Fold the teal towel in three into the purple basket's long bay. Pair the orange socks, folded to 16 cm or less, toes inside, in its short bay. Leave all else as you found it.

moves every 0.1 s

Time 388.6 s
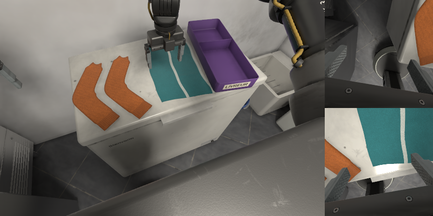C557 R502604370500600500594500534110e559526354 L382587322500600500594500534110e364511265

hold
R500497500 L500497500
R500491500e500491500 L500491500e500491500
R500482500e500482500 L500482500e500482500
R500474499e500475500 L500474500e500475500
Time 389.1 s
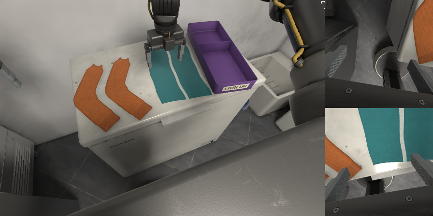C557 R502603370500600500594500534110e559527353 L382587322500600500594500534110e364512264

R501470499e500473499 L500471499e501473500
R500472499e500474499 L501472499e501474500
R500476500e500477500 L501476500e500477500
R500480500e500479500 L500479500e499478500
R500483501e500480501 L500483500e499480500
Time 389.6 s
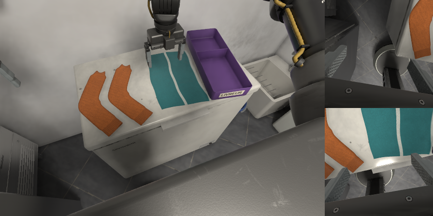C557 R502603370500600500594500534110e559526353 L382586322500600500594500534110e364512264

L500490500e499488501
R500497500 Le499496501
hold
hold
L500500500
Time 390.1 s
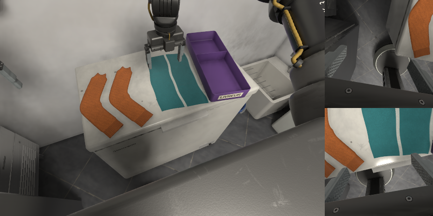C557 R502604371500600500594500534110e559526354 L382588322500600500594500534110e364512265

hold
B500500498
B500500492
B500500482
R501500500 B500500472
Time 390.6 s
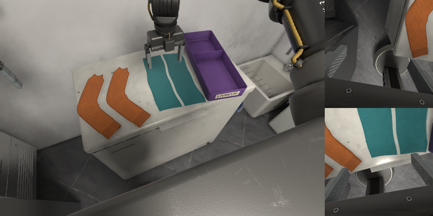C557 R502604371500600500594500534110e558526354 L382588322500600500594500534110e364512263

R503500500 L502499501 B500500462
B500500452
L502499501 B500500444
B500500437
R501500500 B500500431
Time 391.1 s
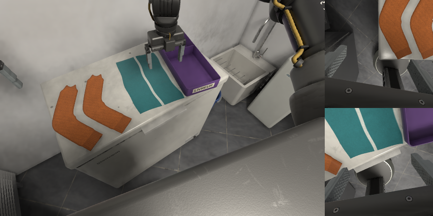C557 R502604370500600500594500534110e556526355 L382588322500600500594500534110e363512261

L501500500 B500500425
R502500500 B500500422
B500500419
L501499500 B500500416
B500500416
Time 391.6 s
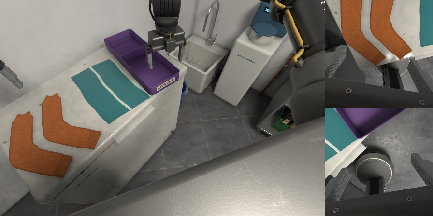C557 R503604370500600500594500534110e555526355 L382588323500600500594500534110e363512261

B500500417
B500500419
B500500423
B500500427
B500500434
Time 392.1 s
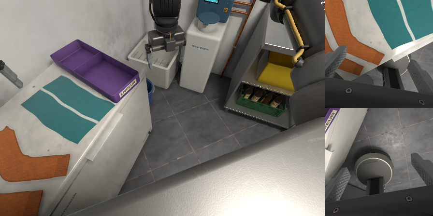C557 R503604370500600500594500534110e556526355 L382588323500600500594500534110e363512262

B500500441
R499499499 L499500499 B500500449
B500500457
L499500498 B500500466
R498500500 B500500475
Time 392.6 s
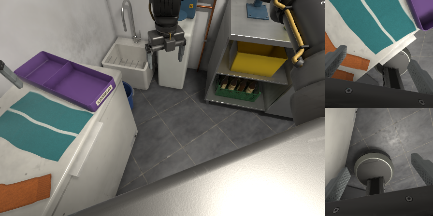C557 R502604370500600500594500534110e558526354 L382588322500600500594500534110e364512264

B500500486
R498500499 L498500499 B502500498
B511500513
B525501531
R496501503 L497502501 B539502548
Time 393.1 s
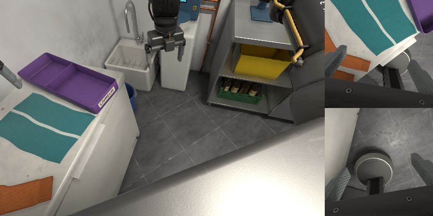C557 R502604371499600500594500534110e557526356 L381587323500600500594500534110e362512267

R494503505 L495504504 B549503559
L495504503 B556503566
B557503567
B553503564
B544502554
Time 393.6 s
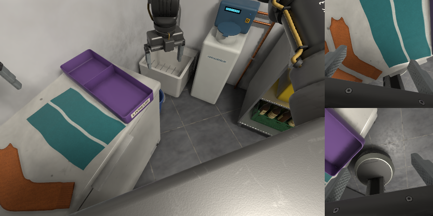C557 R502605370500600499594500534110e562526349 L381588321500600500594500534110e366512264

B533501540
B519501523
L504497499
R505498497
hold
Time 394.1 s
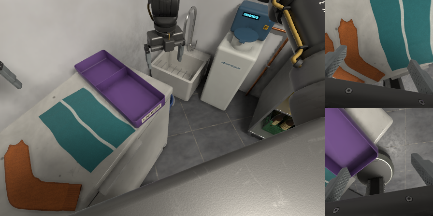C557 R502604370500600500594500534110e558526354 L382588322500600500594500534110e364512265

hold
L498502502
hold
hold
hold
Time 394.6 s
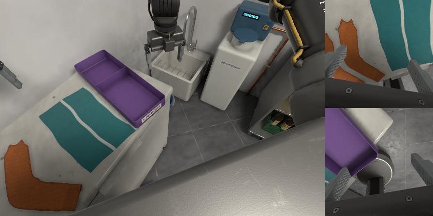C557 R502604370500600500594500534110e559526353 L382588322500600500594500534110e364512264

hold
hold
hold
R496502497500495500460e497495499 L504503504500503500460
R492503492500489500460e493489497 L509504507500506500460e507496508
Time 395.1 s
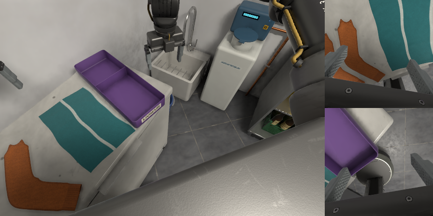C557 R501605370500600500593500538101e559525353 L383589323500600500595500532100e364512265

R489503488500484500460e489484495 L515505511500509500460e512492512
R487504486500481500460e486481494 L517506513500510500460e515491513
R486504486500480500464e485482494 L518507514500511500460e515495515
R486505485500479500500e486489495 L518508515500511500460e514499516
R485505485500479500500e487496497 L518508515500511500460e512502516
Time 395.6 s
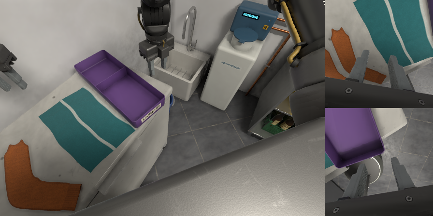C557 R495607363500600500575500566044e552518351 L391592330500600500599500515028e371509272

R485506485500479500500e487499499 L518508515500512500472e514503517
R486505486500479500500 L518508515501512500500e513502516
R486505485500479500500 L518508515501512500500
R485505485500479500500 L518508515500511500500
R485505485500479500500 L518508515500511500500
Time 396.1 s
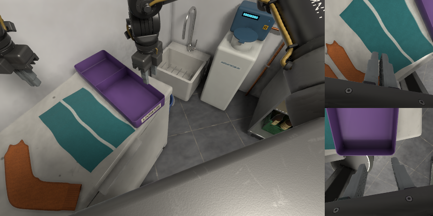C557 R488610356501600500548500588044e545518350 L399596337500600500600500496004e378511280

R485505485500480500500 L519508515500511500500
R485505485500479501500 L519508515501511500500
R485506485500479501500 L518508514500511500500
R486505485500479500500 L518508514500512500500
R486505485500480500500 L518507515500512500500
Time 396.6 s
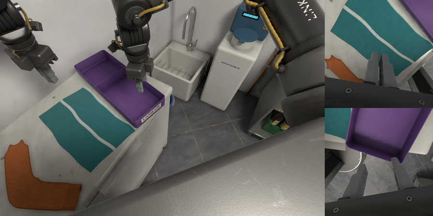C557 R480612349500600500514500599044e537518349 L408600344500600500597500476004e386513288

R485505485499479500500 L518508515501511500500
R485506485499479500500 L518508515500511500500
R485506485500479500500 L519508514500511500500
R486505485500480500500 L519507515500512500500
R486505485500479500500 L519508515501512500500
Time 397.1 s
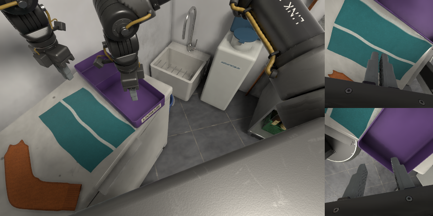C557 R473615341500600500479500598044e529519347 L417604352500600500591500458004e395516295

R485505485500479500500 L518508515501511500500e522503512
R485506485500479500500 L518509514500511500500
R485507486500480500500 L518510515500511500500
R485510486500480500500 L518514514500512500500
R485515485500479501500 L518520515501512500500
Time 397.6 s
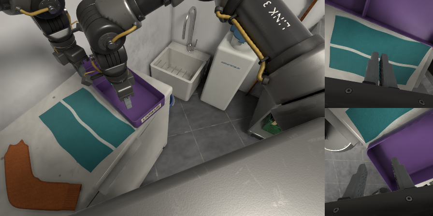C557 R466619334500600500446501584044e520520343 L426609359500600500581500441004e406519302

R486521485500479501500 L517527514500511500500
R488530487500482500500 L516539513500509500500
R490538490500486500500e481524496 L513548510500508500500
R494538494500492500500e485523497 L507548506
R497531498e491521499 L502538503501502500500e501530505
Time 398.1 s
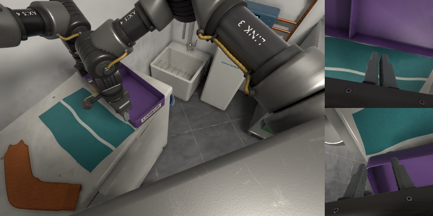C557 R461634329500600500428501569044e511530341 L432629364500600499572500431004e416533308

R500517500 L500522501e498519502
R500507499 Le499510501
hold
hold
L500500499
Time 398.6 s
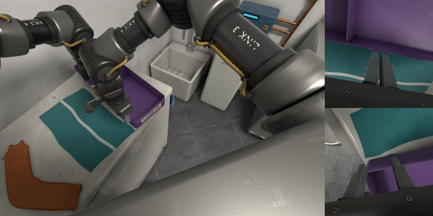C557 R461638329500600500428500569044e510534341 L432633364500600500572500431004e415539309

hold
hold
R502514498 L501500498
R503529497501499500500 L502502496
R503541496 L502511496
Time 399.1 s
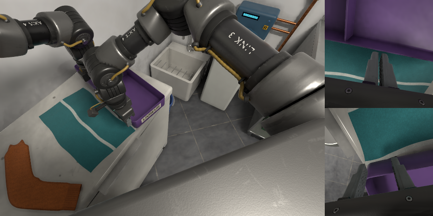C557 R461643329500600500428500569044e510538342 L432633363500600500572500431004e415539308

R501542497 L501519497
R501536498 L501523498
R501526499e503529501 L501520500
R500513500 L501513500
R500505500
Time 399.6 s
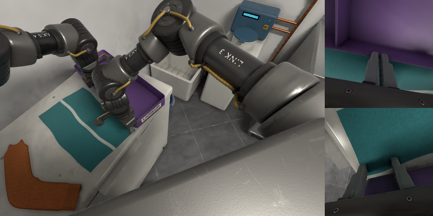C557 R462657328500600500427500569044e509551341 L433642363500600500572500431004e415545309

hold
hold
hold
L499502500
R500502500
R500503500 L499503500
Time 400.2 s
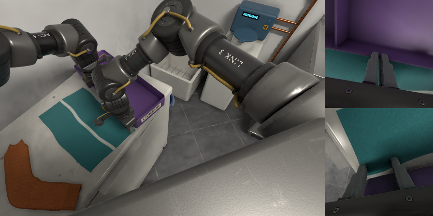C557 R462658328500600501427500568044e508551342 L433642363500600500572500431004e415545309

hold
hold
R500503500500500500490
R500503500500500500490
R500503500500500500490
R500503500500500500490
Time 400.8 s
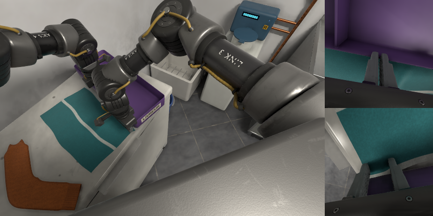C557 R462658328500600501427500568034e508551342 L433642363500600500572500431004e415545309

R500503500500501500490
R500503500500501500490
R500503500500500500490
R500503501500500500490
R500503501500500500492
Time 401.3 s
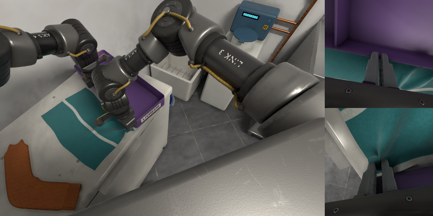C557 R462658328500600501427500569006e508551342 L433642363500600500572500431004e415545309

R499503501500500501494
L500503500
hold
hold
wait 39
R498495502501500502500
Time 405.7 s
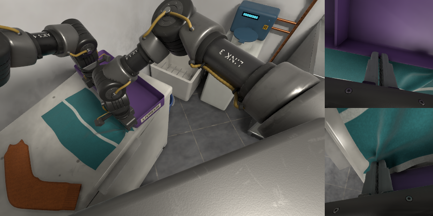C557 R462657328500600501427499569002e509551342 L433642363500600500572500431004e415545309

R496488504503500503500
R495481506505500505500
R495479505505500505500
R494478505505500505500
R493477505505500505500
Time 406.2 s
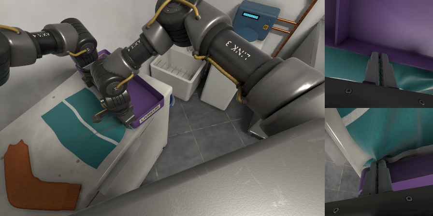C557 R460649330493599508428489568002e511546343 L432641363500600500572501431004e415545309

R493475506505500506500
R493475506504500506500
R495476505504500505500e505480501
R496479504504500504500e502481499
R497483503504500503500
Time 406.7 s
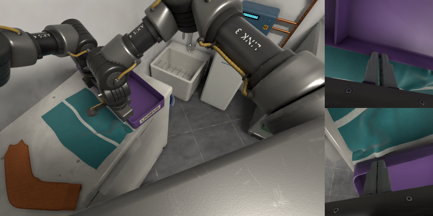C557 R457638332484597516429478567000e513537344 L433642363500600500572500431004e415545309

R498491502502500502500
R499497501
hold
L500500501
hold
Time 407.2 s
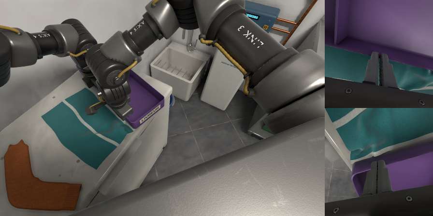C557 R457636333483597517429476567000e514535344 L433642363500600500572500431004e415545309

hold
R501500500
hold
Re498495498
Re492485493
R500500499e486475487
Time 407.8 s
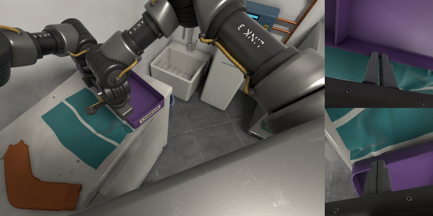C557 R457636333483597517430476567000e513533343 L433642363500600500572500431004e415545309

Re483471483
R500500499e482471480
R499500501500500500540e482475480
R495502504498500498540e485487485 L498495502
R490504508495500495540 L495490505
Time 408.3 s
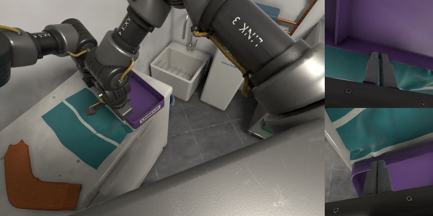C557 R456637333484597516429477567007e505521334 L433642363500600500572500431004e416545309

R486507510493501493540 L490491511500501500500
R484508512492501493526 L486496516500502500500
R484510511493501493500 L484500518500502500500
R484510511493501493500 L483500518500502500500e521519504
R487513508494500494500 L486501514e520519503
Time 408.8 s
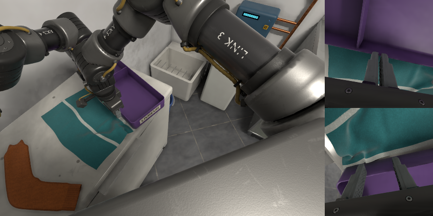C557 R450640337495600506428492569047e499529331 L427639369500600500571500429004e421548310

R490517506495500496500 L490501510500501500500
R495522504498500498500e493528499 L495502506
R498524502e498529503 L499503503
R500525500e502532505 L500505501
R500524500e502529504 L501506500
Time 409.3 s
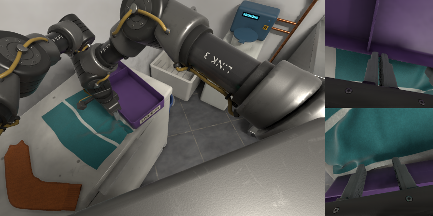C557 R446650340500600500428500570047e495542331 L423640373500600500570500429004e427553311

R500522500e502528503 L501508499
R500517500e501522502 L500507500
R500511500e501516502
Re500505500
hold
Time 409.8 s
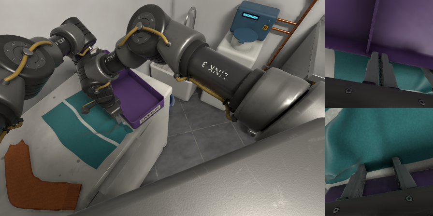C557 R446658340500600500428500570047e496551332 L423642373500600500570500429004e427555311

hold
hold
R501503499500500500496
R502503498e504505503
R503503497e506505504
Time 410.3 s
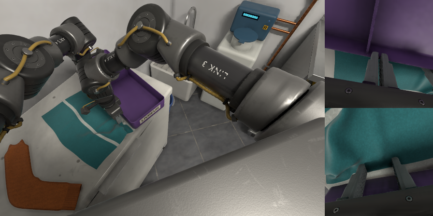C557 R447658340500600500428500570043e496551332 L423642373500600500570500429004e427555311

R504503497e506505505
R504503497500500500496e505504504
R503503497e506506504
R502503498500500500496
hold
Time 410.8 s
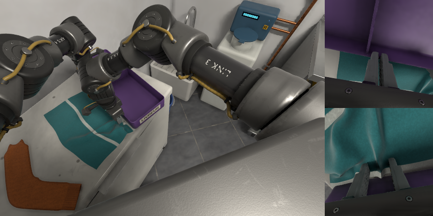C557 R448658339500600501428500570035e498553334 L423642373500600500570500429004e427555311

R500503500499500500496
hold
R500503500500500500496
hold
R500503500500500500496
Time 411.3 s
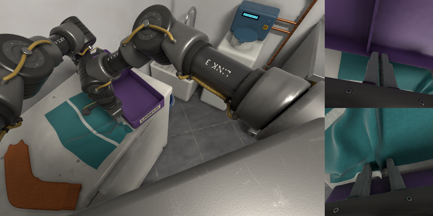C557 R448658338500600501428500570024e498553334 L423642373500600500570500429004e427555311

hold
R500503501500500500496
hold
R500503500500500500496
hold
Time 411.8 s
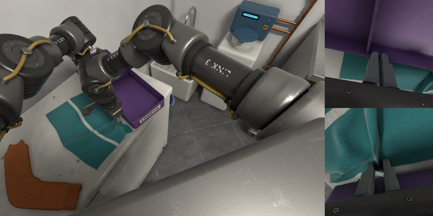C557 R448658338500600501428500570016e498553334 L423642373500600500570500429004e427555311

R500503500500500500496
hold
R500503501499500500497
hold
R500503501500500500497
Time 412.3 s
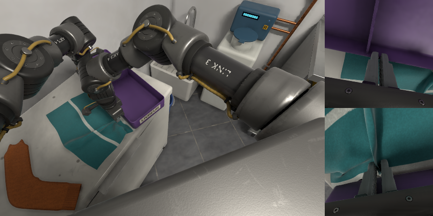C557 R448657338500600500428500570007e499553335 L423642373500600500570500429004e427555311

hold
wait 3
R500502500
R501497499e505500502
R502490499499500500490e506498506
R504485497e508494508
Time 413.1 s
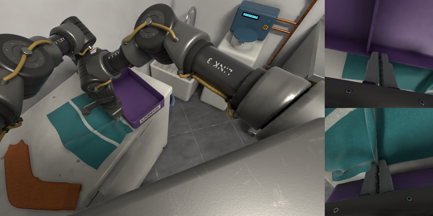C557 R448656338500600500428500570003e500553336 L423642373500600500570500429004e427555311

R505482497
R507482495
R509483494
R510484493
R512486492500500500500
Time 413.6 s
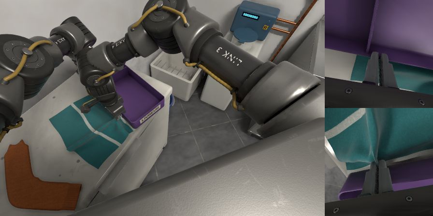C557 R452648335500600500428500570002e505547339 L423642373500600500570500429004e428555311

R513487492
R513488491
R512489492
R510489492
R507492495 L499505498
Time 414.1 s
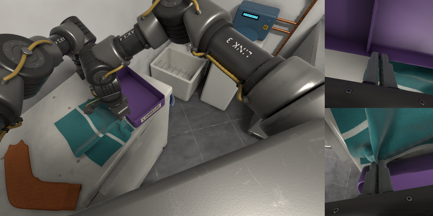C557 R458642331499600500429500570002e510542342 L423642373500600500570500429004e427555311

hold
hold
hold
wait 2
R500498500
R500496500
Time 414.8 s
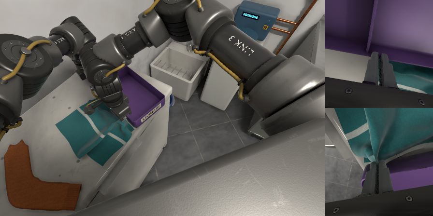C557 R459641330500600500428500570002e510542343 L423642373500600500570500429004e427555311

R501493501
R501492501
R501491500
R501491500
R501491501
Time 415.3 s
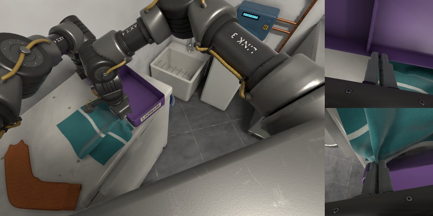C557 R459639330499600500428500570002e511540343 L423641373500600500570500429004e427554311

R501491501
R501491501
R501490500
R501490500
R501489500
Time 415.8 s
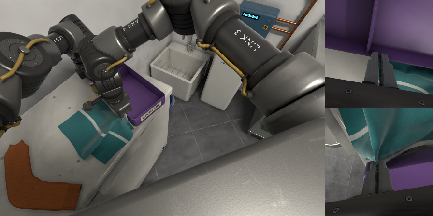C557 R460636330499600500428500570002e512538344 L423641373500600500570500429004e427554311

R501490501
R501490501
R501490501
R501489501e500488498
R501484501
